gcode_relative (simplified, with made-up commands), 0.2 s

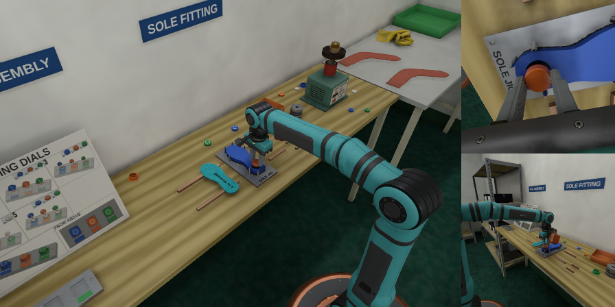R 594 -218 64, 0 0 -100, 96 -27 0, 32. Camera 176 638 976, 39 -62 -68, -85 -53 -1

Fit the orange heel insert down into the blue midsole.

G91 G1 X-0.6 Y-0.6 Z-6.8 A0.0 B0.0 C0.0 S22.7
